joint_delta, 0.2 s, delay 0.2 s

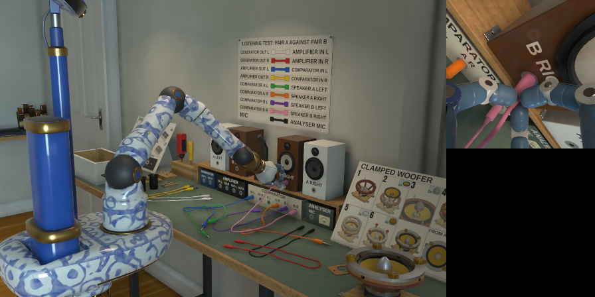R joints -27 49 -42 104 -37 -30 118, 732 -35 140, 83 -1 -55, 26 -87 42, 7, tips 0 -13 131, 8 4 130, -11 5 131. Torso joints 525. Base. Camera -591 -1249 642, 63 75 -20, 77 -64 0

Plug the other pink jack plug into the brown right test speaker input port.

R499503500499507497497501t500499500i501501500m499500500 B500500500
